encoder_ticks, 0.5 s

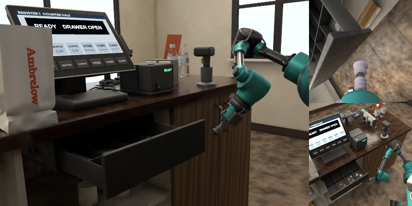R joints -21 138 56 127 -112 72 169, 436 -155 71, 61 -14 -78, -79 -20 -58, 40. Torso joints 331. Camera 652 734 344, -3 -98 -19, -100 3 -3
1806,3621,2689,3494,772,2864,3967,40,331

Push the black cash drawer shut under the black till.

1558,3620,2850,3459,549,2876,4009,40,329
